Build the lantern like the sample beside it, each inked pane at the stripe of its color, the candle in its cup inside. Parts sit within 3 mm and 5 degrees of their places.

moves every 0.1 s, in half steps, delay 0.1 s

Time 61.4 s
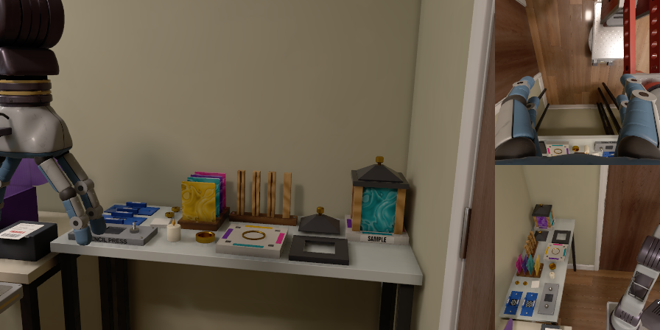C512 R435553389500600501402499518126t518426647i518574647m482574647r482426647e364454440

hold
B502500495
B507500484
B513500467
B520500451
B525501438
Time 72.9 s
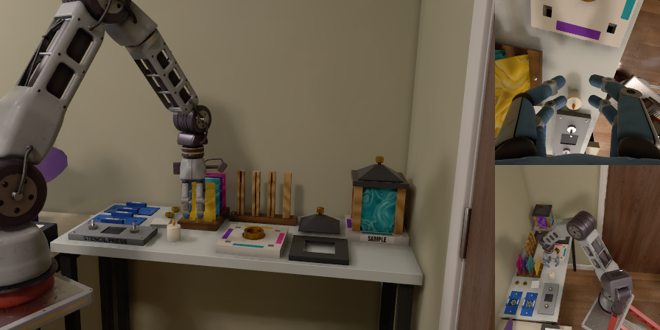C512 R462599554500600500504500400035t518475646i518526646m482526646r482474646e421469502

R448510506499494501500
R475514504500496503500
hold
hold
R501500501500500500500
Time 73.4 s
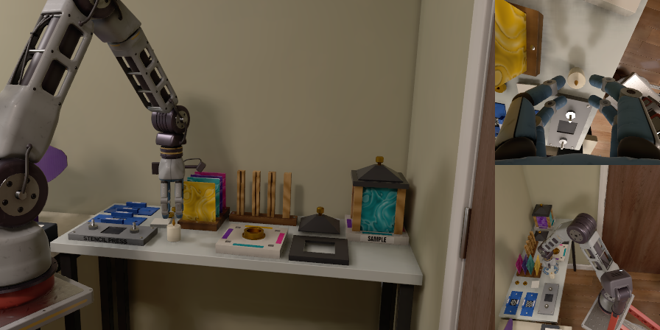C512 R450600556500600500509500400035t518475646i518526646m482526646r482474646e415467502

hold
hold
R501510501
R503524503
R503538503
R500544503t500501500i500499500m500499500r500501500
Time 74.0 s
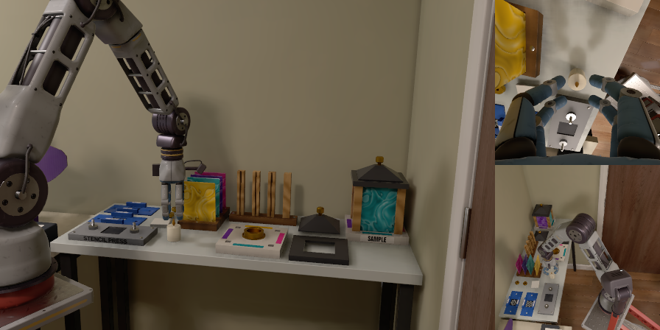C512 R450602556500600500509500400035t518475646i518526646m482526646r482474646e417468503

R499542501t500504500i500496500m500495500r500504500
R500534500t500508500i500492500m500492500r500508500
R500520497t500510500i500490500m500490500r500510500
Rt500505500i500495500m500496500r500505500
Rt500503499i500495498m500494498r500506498
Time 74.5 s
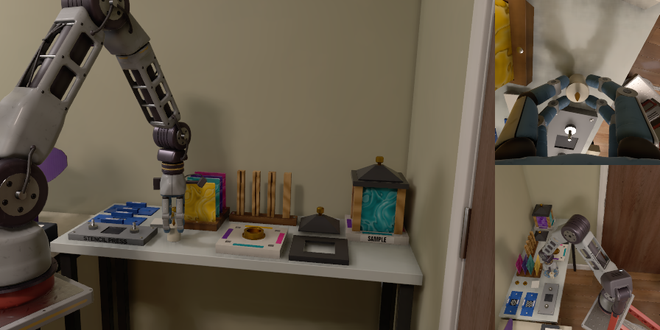C512 R451611556500600500509500400021t518482646i518519646m482519646r482481646e420472509

Rt500507497i500488495m500486495r500513495
Rt500511495i500483493m500481492r500518492
Ri500485494
hold
R504492501
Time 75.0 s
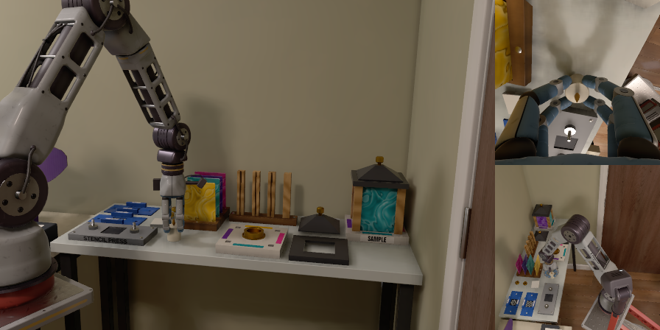C512 R450611556500600500509500400014t519485645i518515645m482516646r482483645e420472509

R514478502
R541466500r500516494
R576464498
R606468496
R621472494
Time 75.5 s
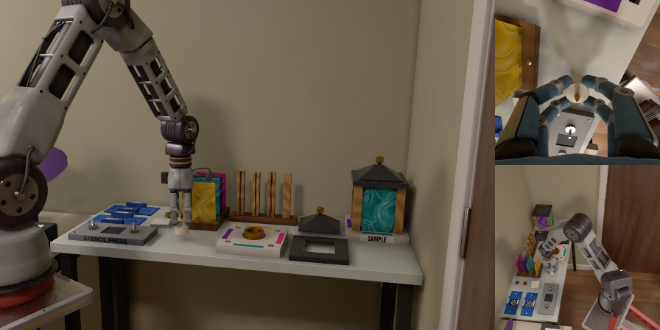C512 R458606556500600500509500400014t519485645i518515645m482516646r482483645e422471506

R628472489497500500500
R628468486
R624470482
R618476480
R599492483
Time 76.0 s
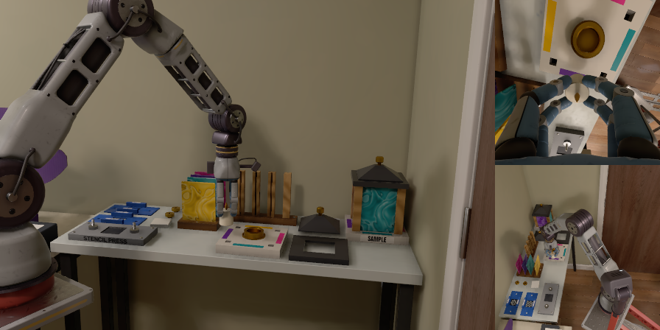C512 R490598553499600499509499400014t519485645i518515645m482516646r482483645e436477503

R569508488
R538514495
R516510498
hold
hold
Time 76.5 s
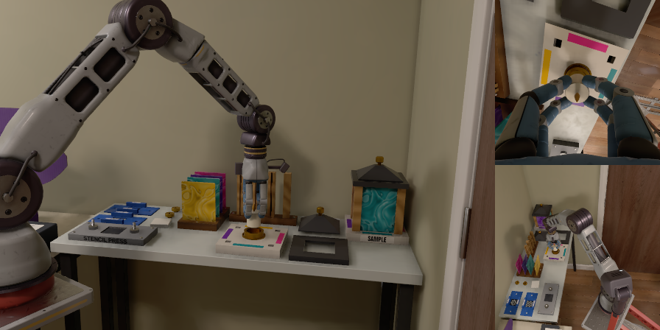C512 R506599550499600499509499400014t519485645i518515645m482516646r482483645e444482503

hold
R500506500
R500512500
R500518500
R500518500
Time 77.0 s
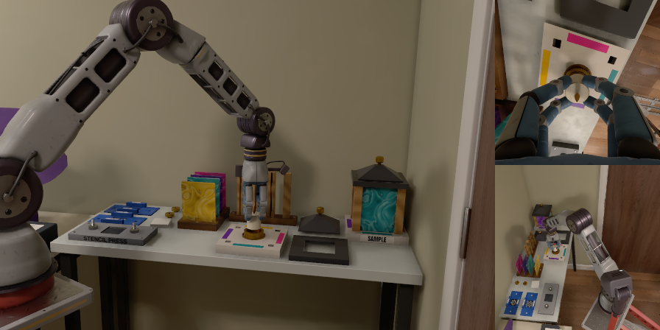C512 R505600550499600499509499400014t519485645i518515645m482516646r482483645e445483503

R500518500
R500516500
R500512500
R500508500
hold
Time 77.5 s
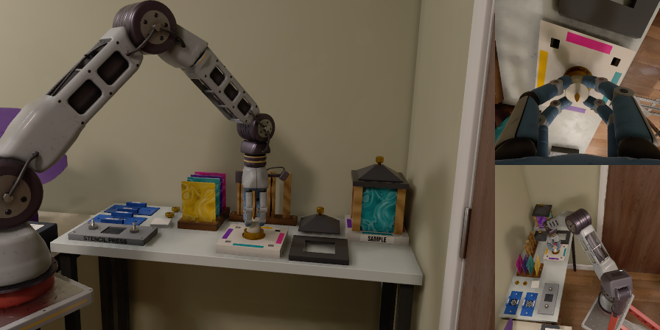C512 R506604550499600499509499400014t519485645i518515645m482516646r482483645e446484504

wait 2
Rt500505498i500493498m500491497r500508497
R500498500t500501500i500499500m500499500r500501500
Rt500499500i500501500m500501500r500499500
hold
Rt500499500i500500499m500500499r500500499
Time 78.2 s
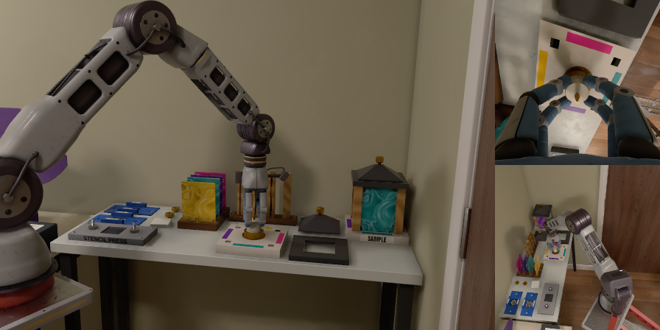C512 R506604550499600499509499400017t519484646i518516646m482517646r482482646e446484504

Rt500499500i500501500m500501500r500499500
Rt500497500i500502500m500502500r500498500
Ri500503500m500502500r500498500
hold
R500498500i500501500m500501500r500500499
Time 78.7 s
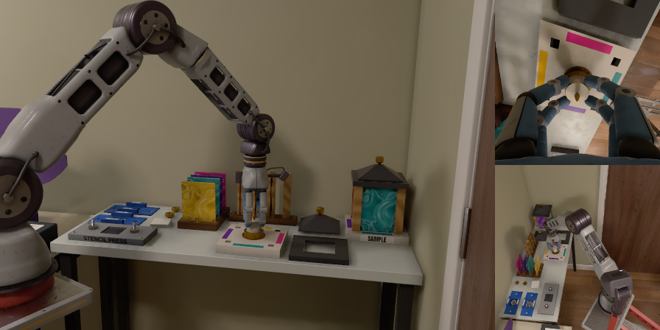C512 R506604550499600499509499400022t519480646i518518645m482519646r482480646e446484504

R500484500t499499500i500502500m500502500r500500501
R500466500t499498501i500502501m500502501r500499501
R500446500i500502501
R499436501t500498501i500502501m500502501r500498501
R495436520500504503500t500499500m500501500
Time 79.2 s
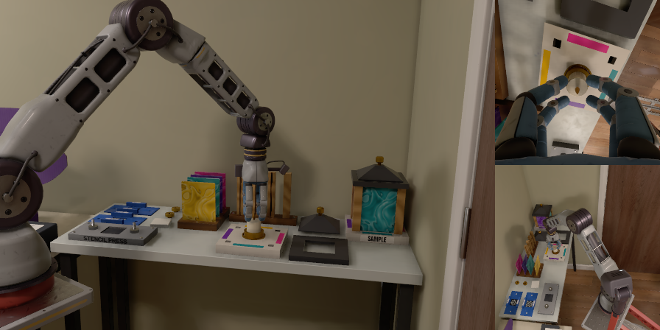C512 R505598550499600499509499400027t518478646i518521646m482522646r482479646e444482503

R490446543500506506500r500499500
R482456571500508508500i500501500
R476456593500512511500
R472452603500520517500
R470448604501526523500
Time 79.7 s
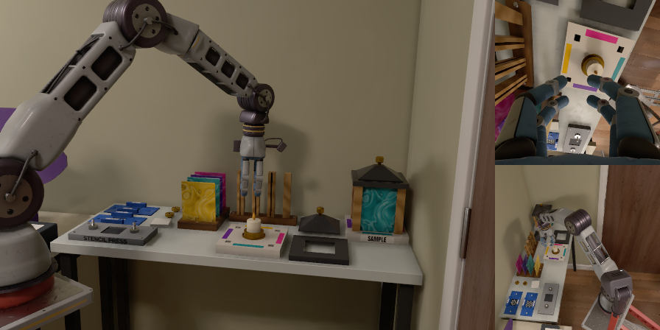C512 R502584563494600500503500400029t518477646i518523646m482523647r482477647e441482506

R470452604502526524500
R472460608503520520500
R473472607502514513500
R477486600502510507500
R484504575503506506500
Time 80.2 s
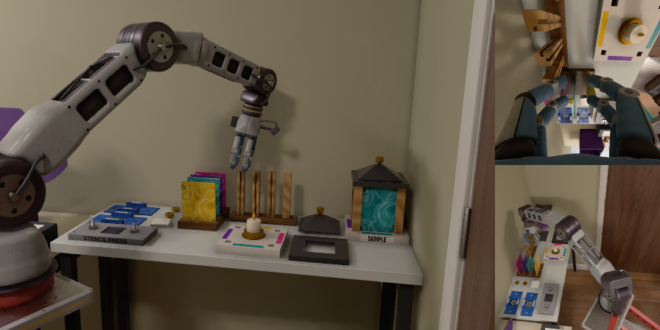C512 R494573590478598503484500401029t518477646i518523646m482523647r482477647e445495520

R490514548502504504500
R496514521
R497506509
hold
R500500500501500501500
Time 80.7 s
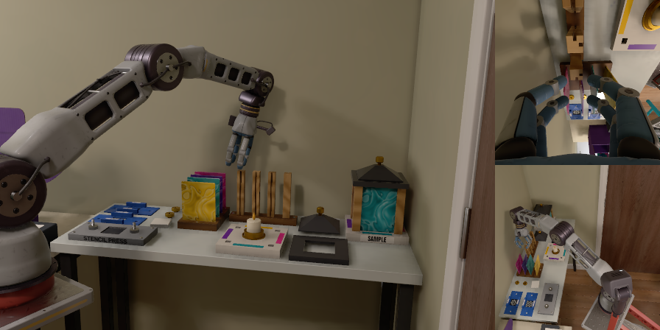C512 R492575602476597504481499402029t518477646i518523646m482523647r482477647e446504527

hold
hold
R500514500
R500528500
R499542501
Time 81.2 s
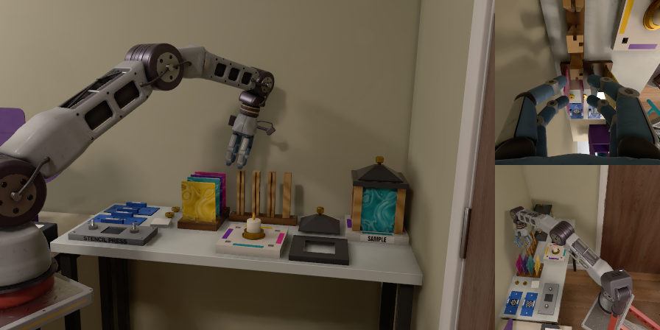C512 R492575602475597505481500402029t518477646i518523646m482523647r482477647e446504527

R499546501t500501500i500499500m500498500r500502500
R500546500t500505500i500495500m500495500r500505500
R500536500t500508500i500492500m500492500r500508500
R500520500t500505500m500495500r500505500
Rt500505500i500495500m500495500r500505500
